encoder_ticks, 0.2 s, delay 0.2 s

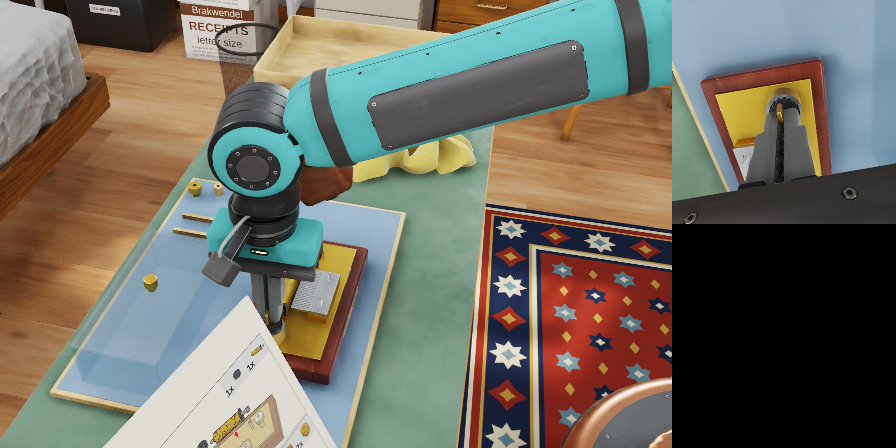R joints -19 8 103 0 69 98, 681 210 87, 0 0 -100, 98 19 0, 3. Camera 429 679 662, 27 -71 -65, -93 -37 2
1836,2135,3222,2049,2833,3158,3

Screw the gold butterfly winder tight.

1836,2135,3222,2049,2834,3171,0
